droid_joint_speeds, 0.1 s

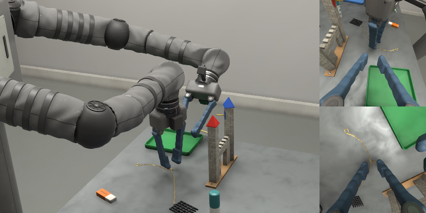R joints 72 13 -86 82 -140 106 -95, 531 10 35, 0 0 -100, 75 66 0, 22. L joints 69 27 -79 50 -84 105 -134, 582 103 80, -36 -73 -58, -90 44 0, 27. Camera 604 -1285 806, -7 90 -42, 100 4 -6

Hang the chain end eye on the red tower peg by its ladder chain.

[-0.07, -0.02, -0.03, -0.07, -0.02, -0.09, 0.01, 0.82, 0.00, 0.00, 0.00, 0.00, 0.00, 0.00, 0.00, 0.79]
